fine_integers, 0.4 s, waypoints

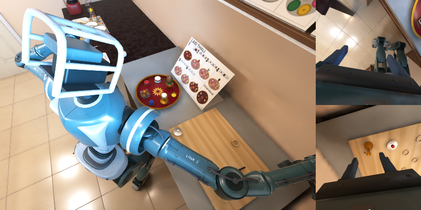R 238 -767 131, 1 1 -100, -85 53 0, 60. L 247 329 238, 0 0 -100, 0 -100 0, 110. Base. Camera -119 -392 848, 48 31 -82, 52 -85 -1
23831,-76652,13052,-15196,27330,42,6030,24717,32867,23810,31412,30,13,11000,0,0,0

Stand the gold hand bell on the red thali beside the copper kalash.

23709,-76654,11142,-15221,27339,-6,3831,24718,32867,23808,31414,26,10,11000,1,-1,0
